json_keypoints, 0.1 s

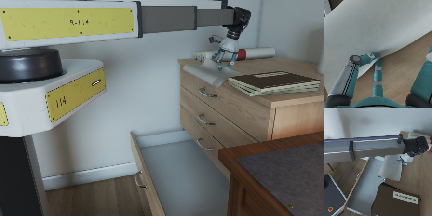R 495 759 857, -27 7 -96, 55 83 -10, 71, tips 0 -9 147, 97 56 127, -8 5 147. Camera 462 -471 1100, -20 91 -35, 98 21 -2
{"arm": {"points": [527.7, 750.4, 972.5, 469.5, 721.3, 861.8, 520.0, 796.7, 853.0], "thumb": [0.0, -8.9, 146.7], "index": [97.5, 56.5, 126.7], "middle": [-7.6, 5.0, 146.7]}}

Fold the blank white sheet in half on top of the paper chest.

{"arm": {"points": [527.4, 750.3, 972.5, 469.9, 722.0, 861.7, 519.2, 795.6, 853.1], "thumb": [0.0, -7.7, 147.0], "middle": [-6.0, 3.6, 145.7]}}
